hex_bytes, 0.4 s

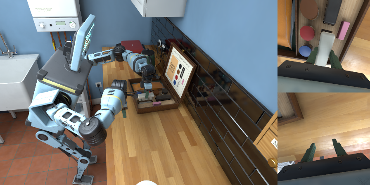R -68 770 779, 9 100 2, 20 0 -98, 57. L 79 792 989, 0 100 0, 23 0 -97, 39. Base. Camera 885, 2 62 79, 100 -3 0

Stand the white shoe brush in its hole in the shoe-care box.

8008008008008008007BD8068058957F37FE7F9BC6800800800
